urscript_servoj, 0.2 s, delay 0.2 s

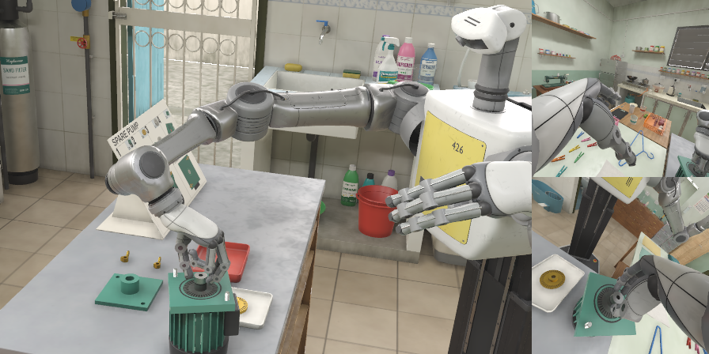R joints 90 24 -95 45 -40 93 61, 630 9 179, 0 0 -100, -88 47 0, 27, tips 15 29 135, 26 72 136, 6 72 135, -11 44 71. L joints 13 63 56 122 -96 90 -125, 434 416 489, 53 -58 -62, -84 -43 -32, 104, tips 9 10 133, 25 -112 135, 7 -113 135, -11 -113 131. Torso joints 734. Base. Camera 855 1054 818, -29 -88 -38, -96 29 6
servoj([1.5644, 0.4127, -1.6502, 0.7822, -0.7017, 1.6294, 1.0678]) # right
rq_move(189) # right
set_thumb([0.015, 0.029, 0.135]) # right
set_index([0.026, 0.072, 0.136]) # right
set_middle([0.006, 0.072, 0.135]) # right
set_ring([-0.011, 0.044, 0.071]) # right
servoj([0.2257, 1.1051, 0.9827, 2.1354, -1.6802, 1.5733, -2.1731]) # left
rq_move(0) # left
set_thumb([0.009, 0.010, 0.133]) # left
set_index([0.025, -0.112, 0.135]) # left
set_middle([0.007, -0.113, 0.135]) # left
set_ring([-0.011, -0.113, 0.131]) # left
set_torso([0.734])
set_base([0.000, 0.000, 0.0000])

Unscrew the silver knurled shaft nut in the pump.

servoj([1.5689, 0.3955, -1.6584, 0.7557, -0.7096, 1.6605, 1.0225]) # right
rq_move(244) # right
set_thumb([0.016, 0.035, 0.134]) # right
set_index([0.026, 0.064, 0.136]) # right
set_middle([0.006, 0.067, 0.135]) # right
set_base([0.000, 0.000, -0.0001])
